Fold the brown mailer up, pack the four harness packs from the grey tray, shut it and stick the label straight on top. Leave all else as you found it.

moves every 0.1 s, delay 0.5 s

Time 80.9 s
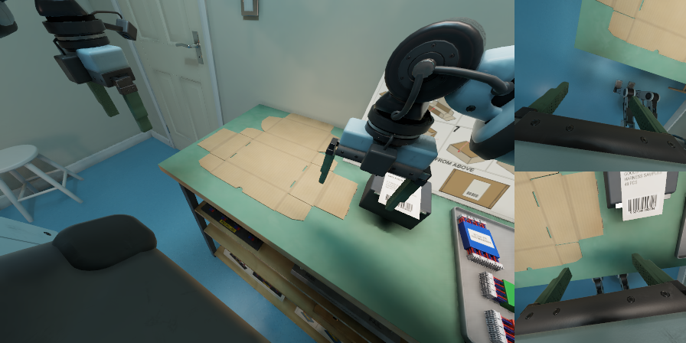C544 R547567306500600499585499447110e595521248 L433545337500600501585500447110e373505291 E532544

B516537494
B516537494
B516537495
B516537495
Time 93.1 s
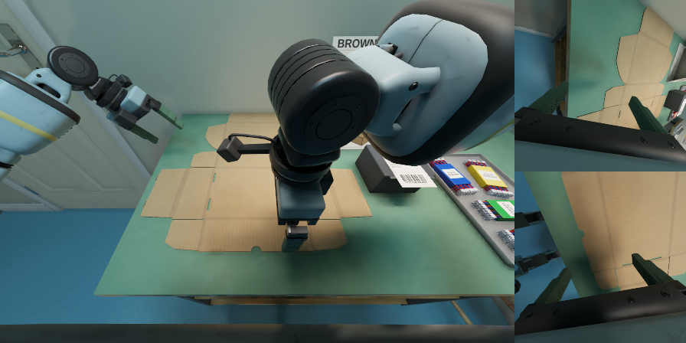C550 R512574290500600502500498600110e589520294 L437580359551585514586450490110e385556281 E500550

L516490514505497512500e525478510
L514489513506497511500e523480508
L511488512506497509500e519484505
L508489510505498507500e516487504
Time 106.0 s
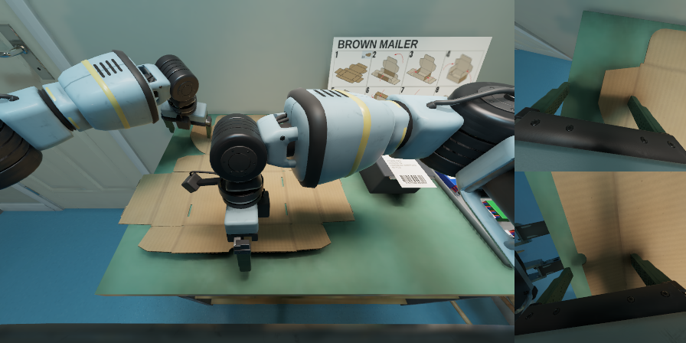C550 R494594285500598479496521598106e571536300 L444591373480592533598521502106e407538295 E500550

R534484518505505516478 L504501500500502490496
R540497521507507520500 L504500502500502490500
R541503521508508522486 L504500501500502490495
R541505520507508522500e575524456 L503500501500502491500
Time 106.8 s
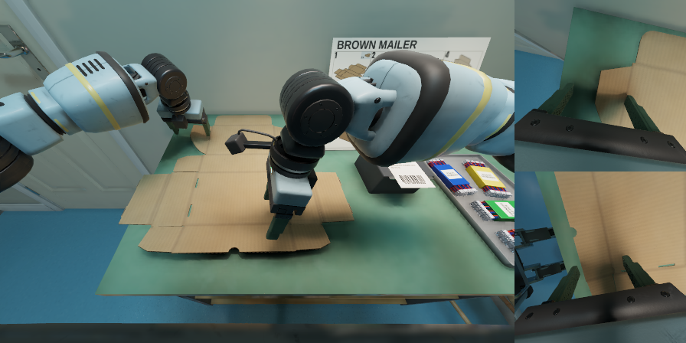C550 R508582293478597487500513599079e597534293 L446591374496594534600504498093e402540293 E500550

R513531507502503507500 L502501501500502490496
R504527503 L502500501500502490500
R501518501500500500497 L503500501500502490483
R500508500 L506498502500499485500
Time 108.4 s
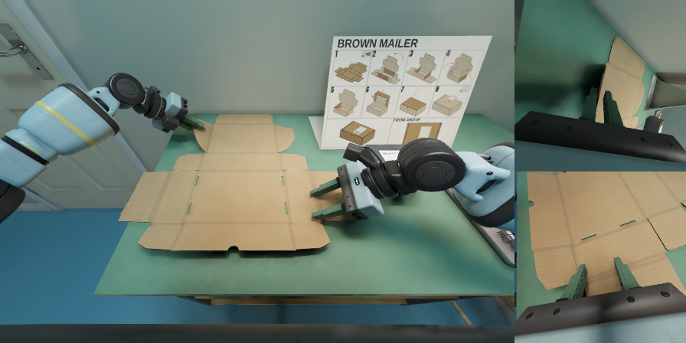C550 R534595306436576508513500599050e634551260 L453588376561572534576435501013e391555286 E500550

L501450477509525504500
L499458473509526504500
L498464470511526503500
R500504500 L498471469512525503500
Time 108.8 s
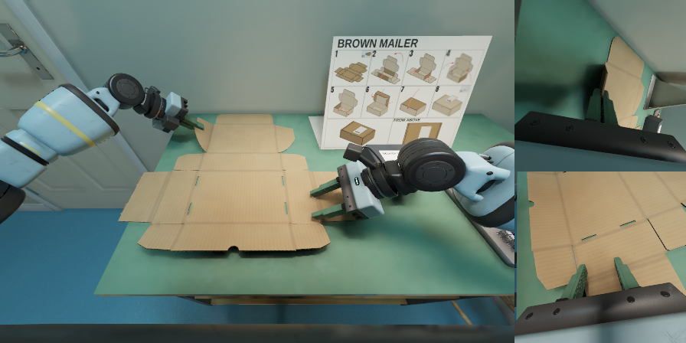C550 R534595306436576508513500599050e634551260 L454587376561571534576435499003e391555286 E500550

L498478469512525503500
L498483470513525504500
L498488473514523504500e490496492
L498491476514523504500e492496493
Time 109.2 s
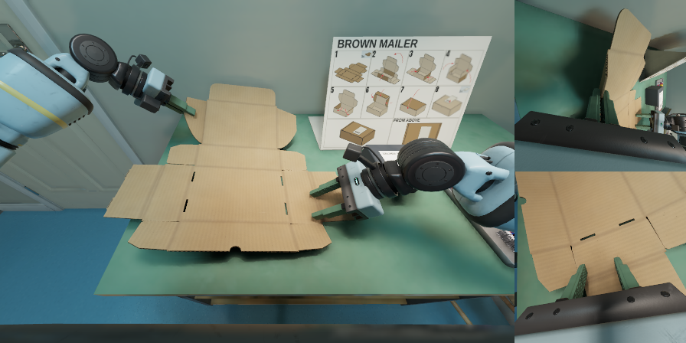C550 R534595306436576508513500599050e634551260 L454567366568570523573442464004e388548285 E500550

L498493477514523503500
L499495480515522503500
L499498482515522503500
L500499484515522502500
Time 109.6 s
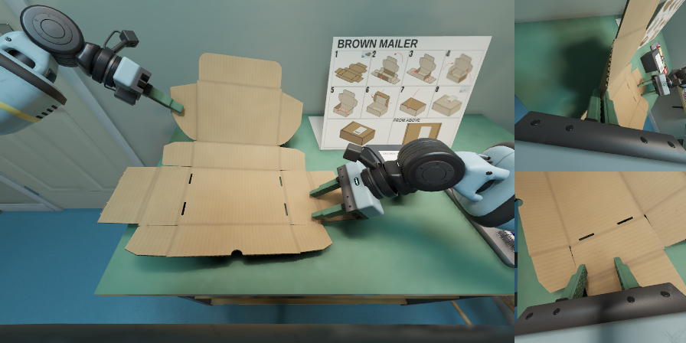C550 R534595306436576508512500599050e634551260 L452557353571569513556456430003e383546281 E500550

L500500485515522502500
L501501485516521502500
L501501484517521502500
L502501483517520501500e493501492
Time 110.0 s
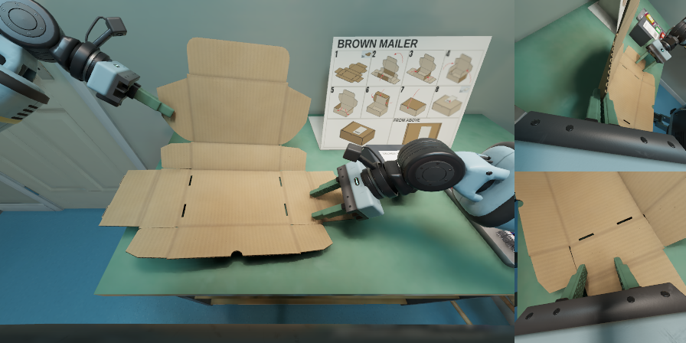C550 R534595306436576508513500599050e634551260 L451554343571570507532476408003e379546277 E500550

L502502483517519501500
L503502482518519501500
L503503481518519500500
L503503480518518499500
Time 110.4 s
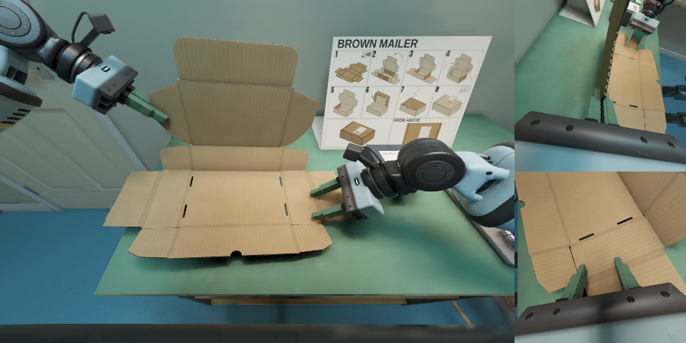C550 R534595306436576508513501599050e634551260 L450554336572570501501501400003e377548275 E500550

L503504478518519498500
L503506476518519498500
L503509475518519498500
L503512474519519498500
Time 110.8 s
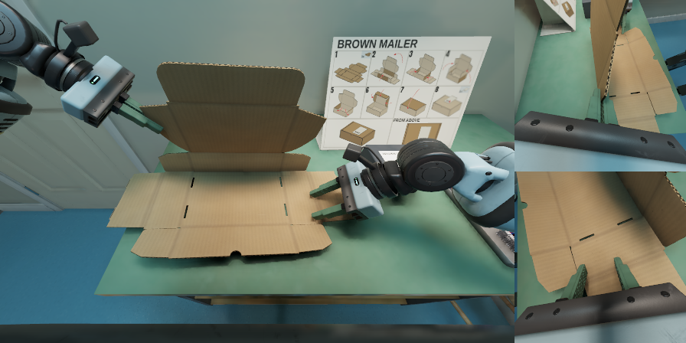C550 R534596306436576508513500599050e634551260 L451555327570572500469530410003e373550270 E500550

L503516472519520498500e487506477
L503520470518521498500e487504476
L502525471518521498500
L502526475516518499500
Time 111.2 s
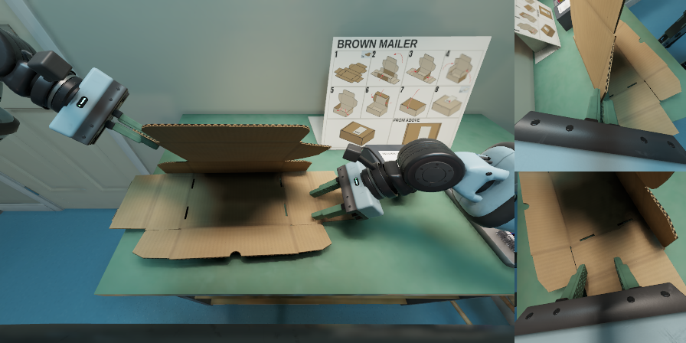C550 R534596306436576508513500599050e634551260 L452557318570571500450550429003e370552266 E500550

L501507494503506499500
L500486514489492500500
L499477525484485501500
L497478528483482501500
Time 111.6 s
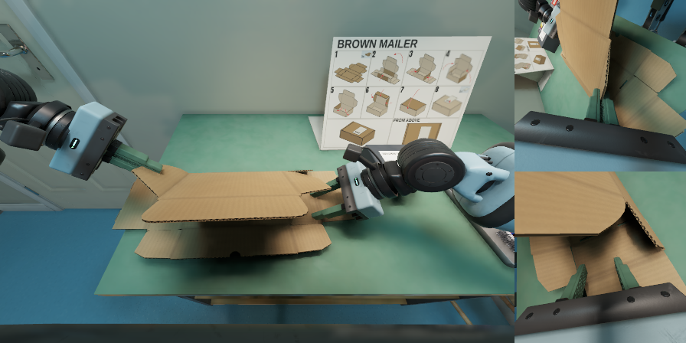C550 R534596306436576508513500599050e634551260 L453567304571570500434567467004e363555253 E500550

L496484525483482501500
L497489524483482501500
L497491523483482502500
L498492523483482502500e507490513
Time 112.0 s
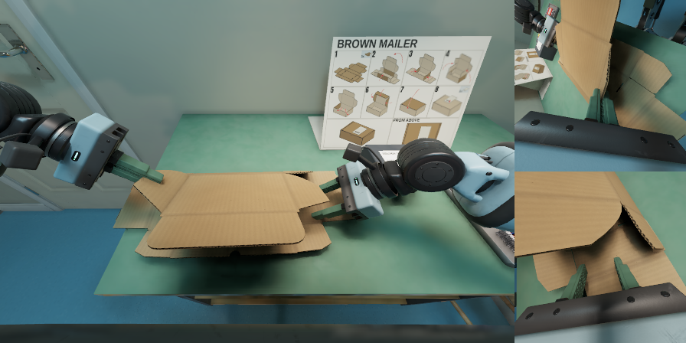C550 R534596306436576508513500599050e634551260 L453564307572570498436564457003e364555256 E500550

L498493522483482502500e507490512
L499494520483481502500
L499496518483481502500
L500498515483482501500
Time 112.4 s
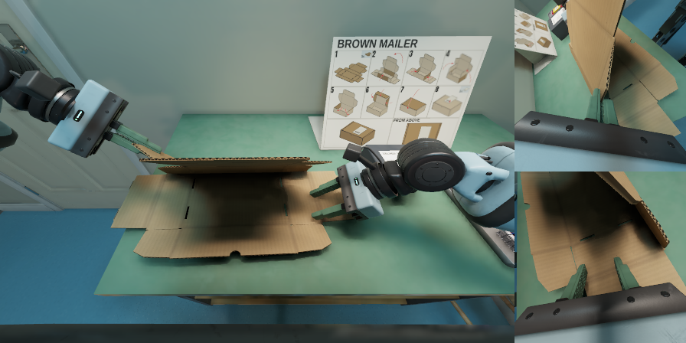C550 R534596306436576508513500599050e634551260 L452558317572569498452548427003e369554264 E500550

L500500514483482501500
L501501514483482502500
L501500514483482502500
L502500513483482501500
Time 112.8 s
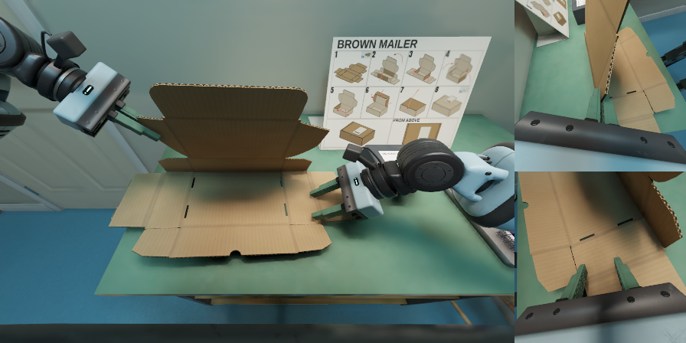C550 R534596306436576508513500599050e634551260 L451555325572569499472528408003e371551268 E500550

L502501514482482501500
L502501514483482500500
L503502515484481499500e503494504
L504502516485480498500
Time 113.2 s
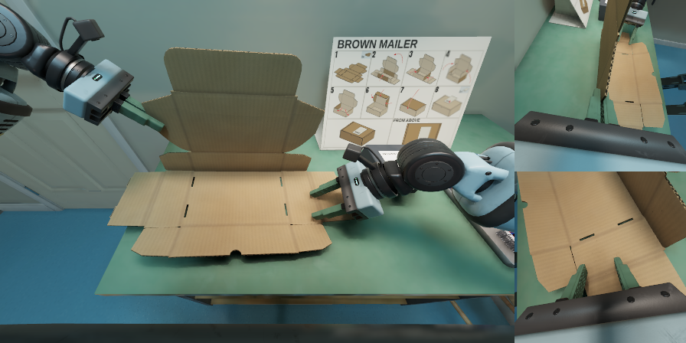C550 R534596306436576508513500599050e634551260 L451554332572569501498504400003e374549271 E500550

L505501517485480497500
L505501517486482497500
L504502516
L502503513500499498500
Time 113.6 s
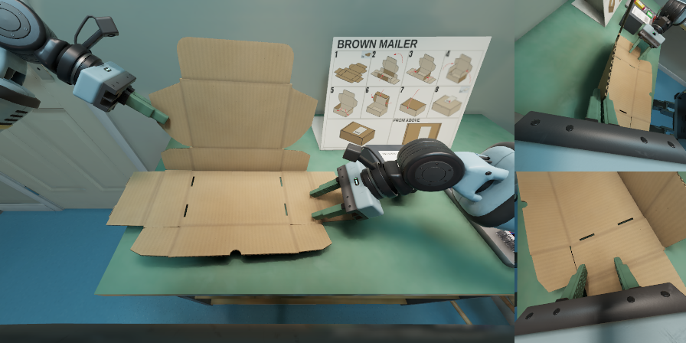C550 R534596306436576508513500599050e634551260 L450554338571570504526479406003e376548274 E500550

L501502508502502498500
L500500503502500499500
hold
hold
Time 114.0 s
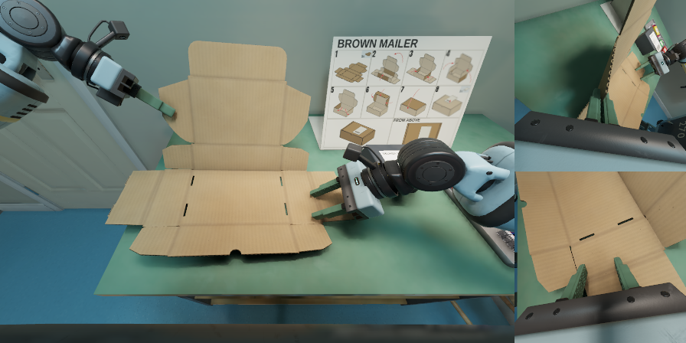C550 R534595306436576508513500599050e634551260 L452555346570571508549460423003e380545278 E500550

R500494500501500496500 L499500502500498500522
R500483500502500492503 L498500503500498500540
R498476499503500491500 L497500501500499500540
R498478498503500491500 L496499500500500500540
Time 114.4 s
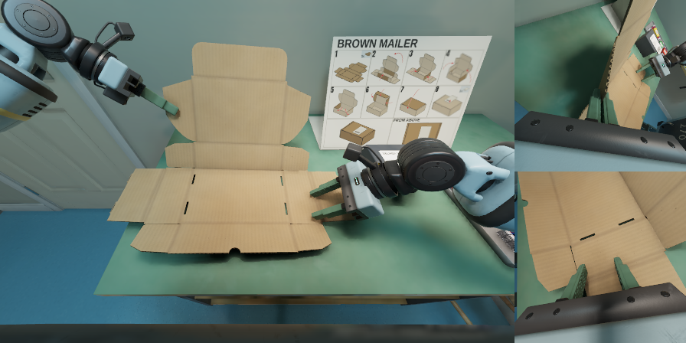C550 R534595306436576508513500599050e634551260 L452555347571570508548461421002e381546279 E500550

R495480496503499491500e492483514 L488496500500500500532
R492483495503499491500 L477493500501500500524
R489486492502500491500 L468491494
R486489490502500491500 L466491486
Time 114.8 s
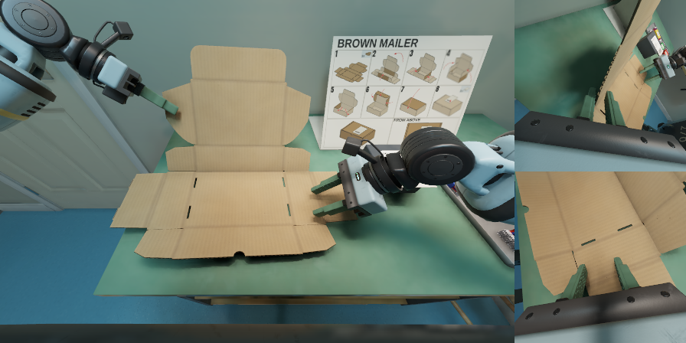C550 R534591306441580510513497599053e633549261 L451555348570570509549461422025e380545279 E500550

R484491489503500492503 L480498470
R483493488502499492500 L497505457500501500497e474503467
R482495487502499491500 L512514454501504502500e479502471
R481496486502500491500 L520519459503508505500
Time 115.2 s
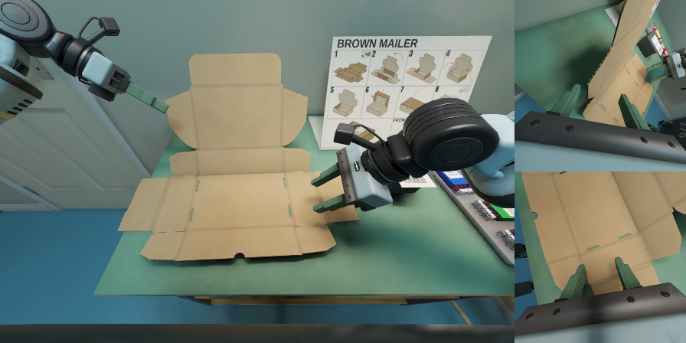C550 R530582303454588513511491599053e628541269 L442553347571570510549462422070e377545276 E500550

R481498487502500492500 L525523470505512507496
R481499488503500492500 L528523480506514507492
R481501487503499491500 L530524485506514508500
R480502487502499491503 L529524487507514508496
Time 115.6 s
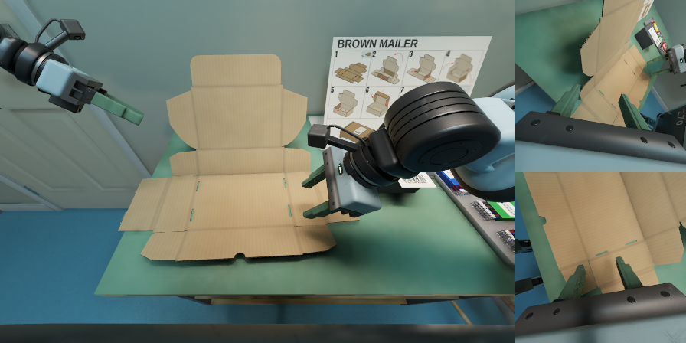C550 R524579299464592516509487599056e621537277 L438554334570571510549463421067e369545266 E500550

R481503488502500492500 L528523489507514508500
R481505488503500492500 L528522491507514508497e517503520
R480507488502500491500 L529522497507514509500e520502523
R480507489502500492500 L528521505507514508496
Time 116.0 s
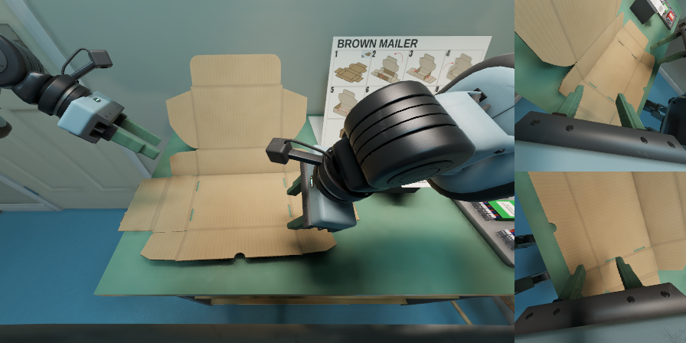C550 R515578293476595520507482598056e608531287 L449563322564577504537474411059e367547263 E500550

R481507489502499492500 L527520514507514508500
R483507489502499492500 L525517518507513508500
R489505493e474493501 L516510512505508505500
R496501498501500499500e493496500
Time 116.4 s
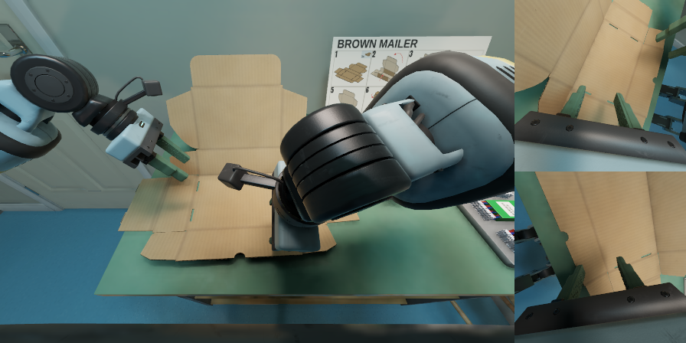C550 R506580287490597523504477597059e585525296 L463575318552585500517490402052e376550273 E500550

Re501499500
hold
R501502500 L500503499
R503512499500499500500 L502518495
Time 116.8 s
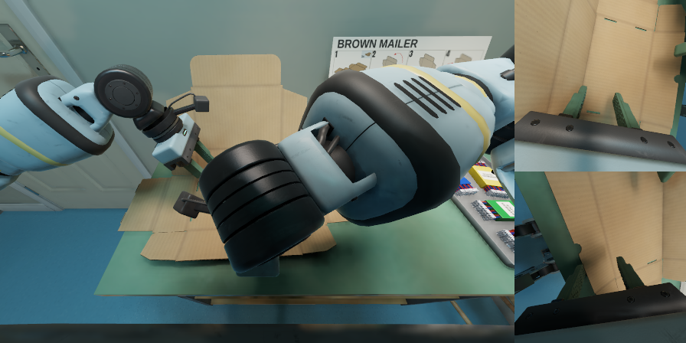C550 R499583283500597526500474597059e570522298 L473582323543590499500499400048e387552283 E500550

R505521499500498500500 L504531491
R506526499500498500500 L503531493
R506523501500498500500 L501523497e498507497
R503505508499498500500 L500513499
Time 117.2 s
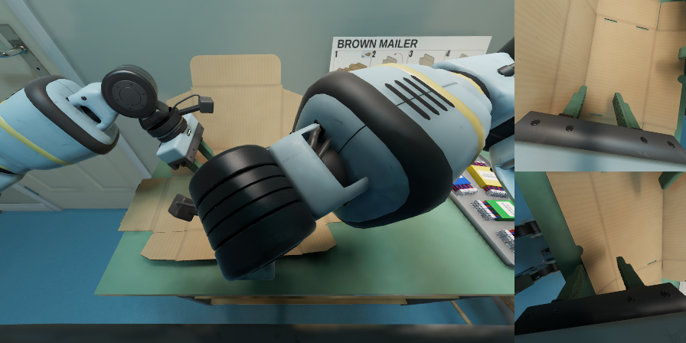C550 R499583283500597526500474597059e570522298 L473582323543590500500500400048e387552283 E500550

R500488515497499500500
R499481520492500500500
R499482523487500500500
R499485526485500500500
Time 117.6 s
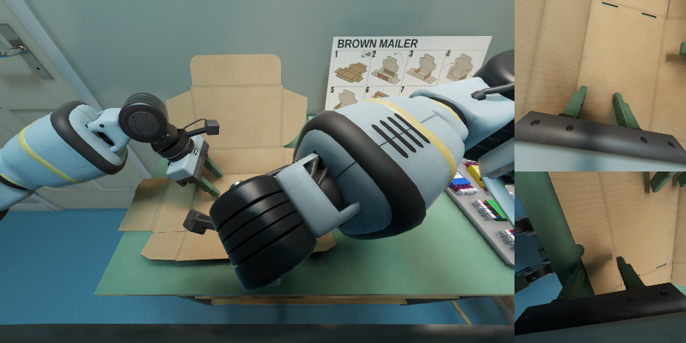C550 R501592282499596526498474596059e571527299 L475593321543590500500500400048e386557282 E500550

R498490528486501500500
R498494531491501500500e501501500
R498498533
R499505533499500500500
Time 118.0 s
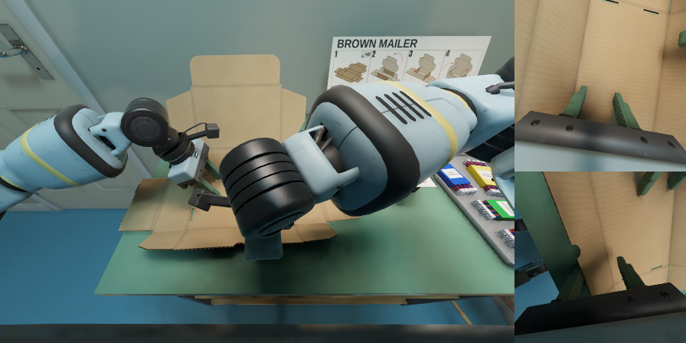C550 R501587289499598518496482598060e575527299 L475594321543590501500501400048e386557282 E500550

R499512532
R499520527
R500521520
R501503500
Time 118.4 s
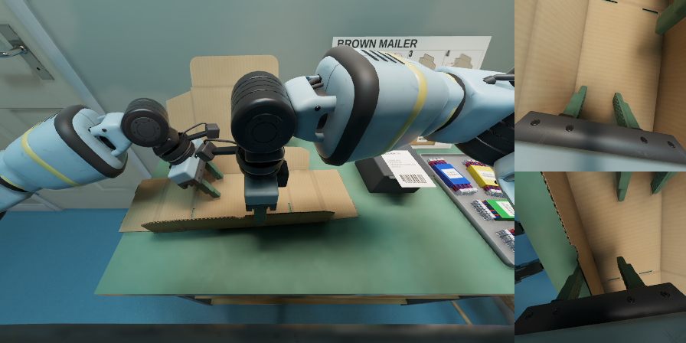C550 R501584301500600500496500600060e578529298 L475594321543590501500501400048e386557281 E500550

R502488483
R502485468503500499500e504486498
R501489459504500500500e504486497
R501497458507501500500e501487498
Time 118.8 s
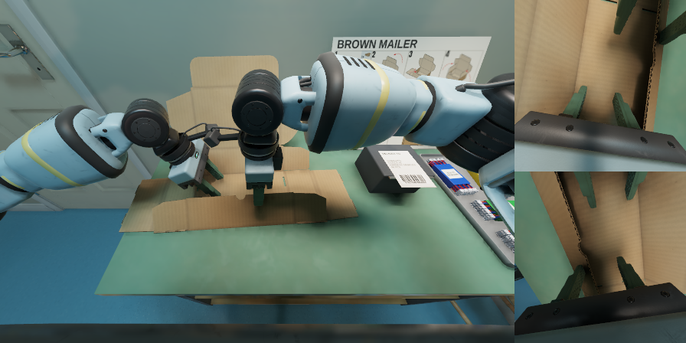C550 R500589312499600499496501600060e577533299 L475594321543590501500501400048e386557282 E500550

R502498461510502501497
R507484472504506502500
R513464485496510505483
R528472485491511506500
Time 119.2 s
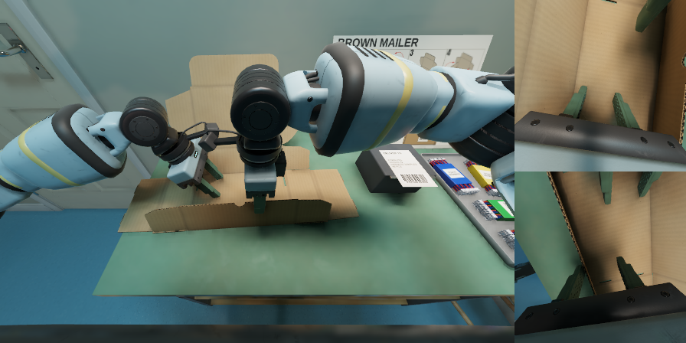C550 R501584302500600501496499600059e578529298 L475593321543590501500501400048e385556281 E500550

R542489479491511506478
R548505480492511505500e559514479
R548515486492511505475e561519472
R546524494491511505500e560524466
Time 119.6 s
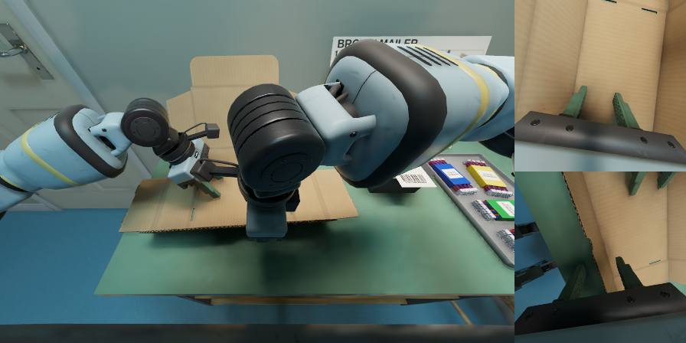C550 R504576288496600508505493600042e582523296 L475594321543590501500501400048e386557281 E500550

R541528499492509504500
R525519500495505502500
R508507500498502501500
hold
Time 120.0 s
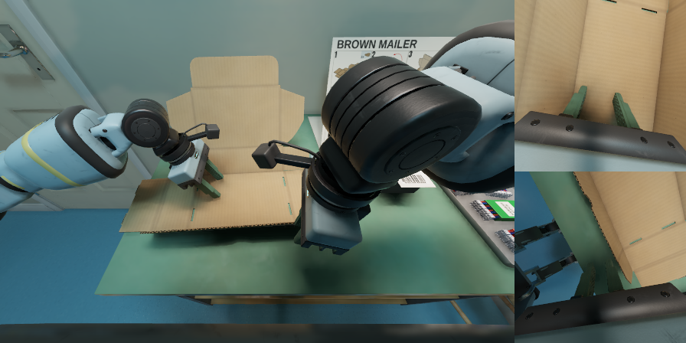C550 R521576280489599498520504598013e600527291 L475595321543590501500501400048e386557281 E500550

hold
hold
hold
R500500501
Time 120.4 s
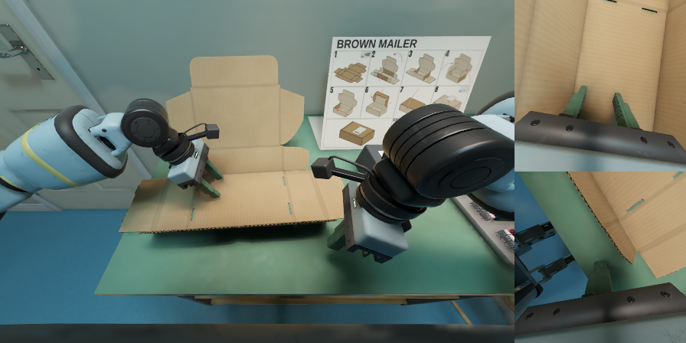C550 R535584279483598491530514594000e620536277 L474594321543590501500501400048e385557281 E500550

R500500502
hold
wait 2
R499518506500499500500
R498533512500498500500
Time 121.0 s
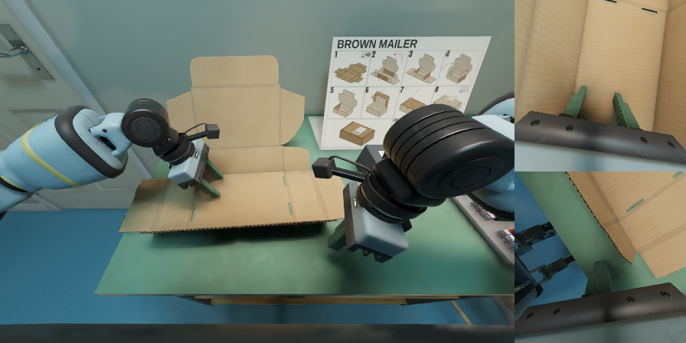C550 R535584279483598491531514594000e621536277 L475594321543590501500501400048e386557281 E500550

R500520521500499500500
R503498528500502500500
R501489530500504499500
R497488530499505499500
R490488529499506500500e485490512
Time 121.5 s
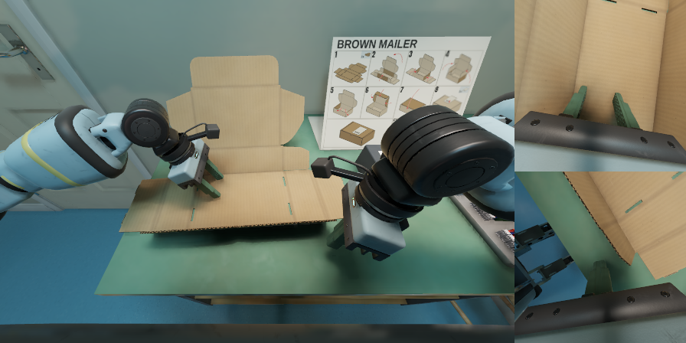C550 R535587281483598491530514594000e621538277 L475594321543590501500501400048e386557282 E500550

R483490526499506500500
R477491521499506499500
R472493516500505499500
R469496509500500500500
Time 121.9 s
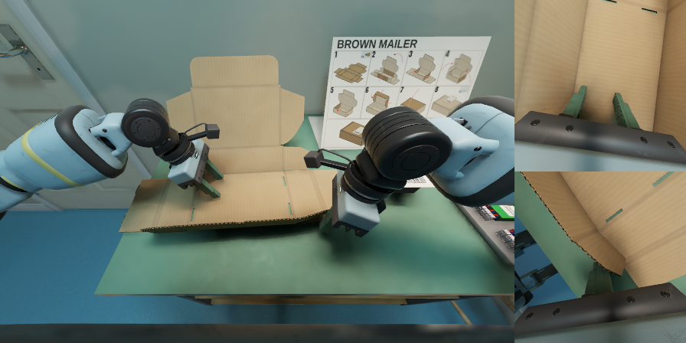C550 R535590293483598490533515593000e618540280 L475594321543590501500501400048e386557281 E500550

R468499501499495501500
R470502492499492501500
R476504487499493501500
R500501498500500501500
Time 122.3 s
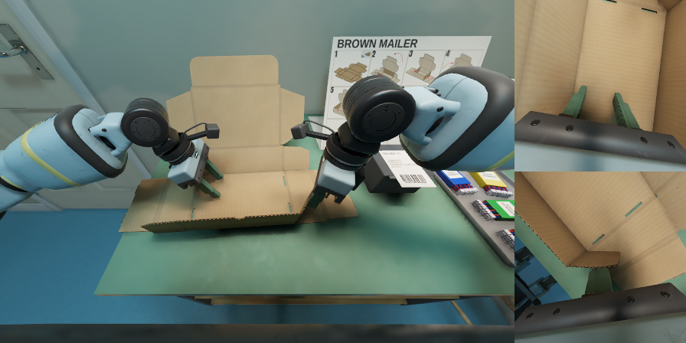C550 R527585303483598490541516590000e608536287 L475594321543590501500501400048e386557281 E500550

R524495511501507500500e522495489
R537488510501508500500e530490483
R535483503501505500500
R525474507502503504500
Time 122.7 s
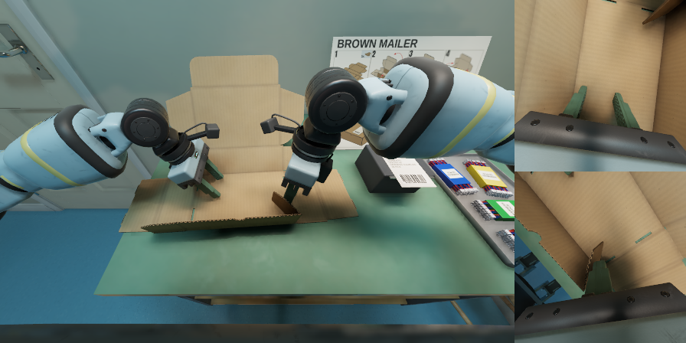C550 R515585303484598488535517592000e599537292 L475594321543590501500501400048e386557281 E500550

R517468518502502507500
R517475532501502508500
R520490543501502509500
R520501549502502509500e506507496
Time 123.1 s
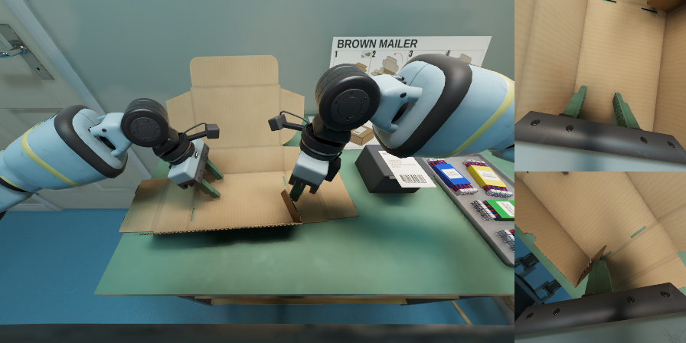C550 R524582304483598490541517590000e608534287 L474594321543590501500501400048e385557281 E500550

R516506550502502508500
R508512550502502508500
R502519550502502509500
R499523549502502509500
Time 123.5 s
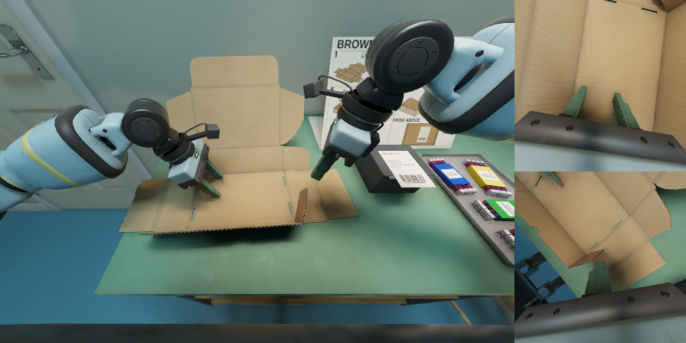C550 R531572312474596493542518589000e614533283 L475594321543590501500501400048e386557281 E500550

R496525545502502508500e480513514
R487533528
R480537508502501501500
R486520487502504500500
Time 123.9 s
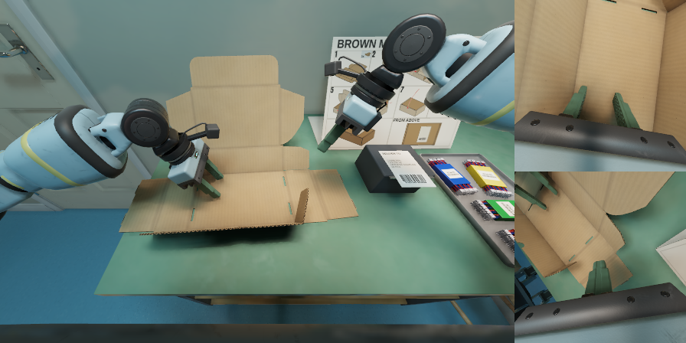C550 R538574333462592496542522588000e614538283 L475594321543590501500501400048e386557281 E500550

R496498473501508500500
R497486467501510499500
R490487467500512498500
R482490473499514496500
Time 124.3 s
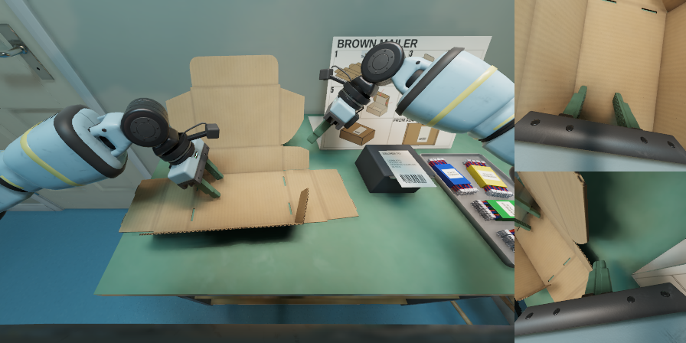C550 R536585351452588498541525588000e606544288 L475594321543590501500501400048e386557281 E500550

R476492479498516495500e494484505
R471495485498514492500
R468498491499510490500
R466503499501502487500
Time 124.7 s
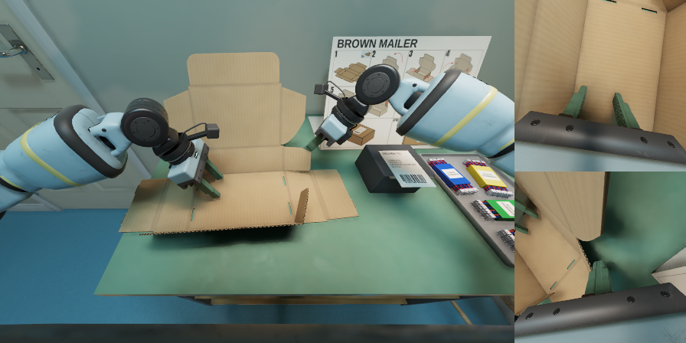C550 R532587341452588505550522583000e612546284 L474594321543590501500501400048e385557281 E500550

R470505504503497487500
R495500502501499498500
R524494498498502510500
R538488501497499514500e547508474
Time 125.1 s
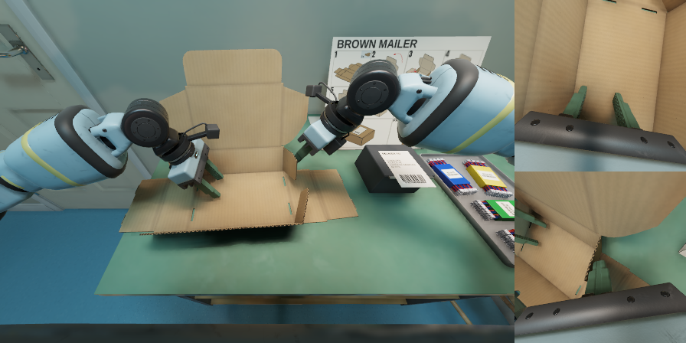C550 R523584332462592513569518570000e610540286 L474594321543590501500501400048e385557281 E500550

R536483504498496512510e538503476
R524477498498501504500
R515476488496508497520
R513481480494513494500
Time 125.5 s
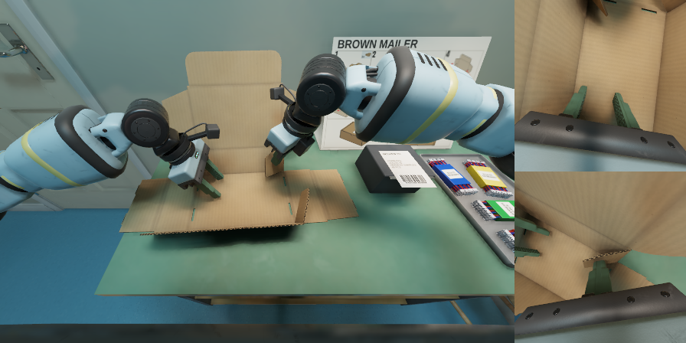C550 R513584331475595516572508569000e598537293 L475594321544590501500501400048e386557281 E500550

R515492477493516493517
R516498477493516492500
R516502479493516492522
R517506484494516492500
